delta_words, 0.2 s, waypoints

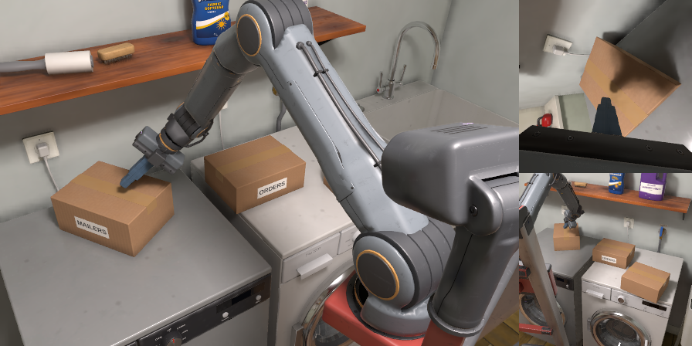R -339 753 1010, -70 71 -1, 71 70 0, 0. Camera 1774, 1 58 82, 100 -3 0

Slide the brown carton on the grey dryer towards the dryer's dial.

R left 1 down 10 away 1 tipaway 0
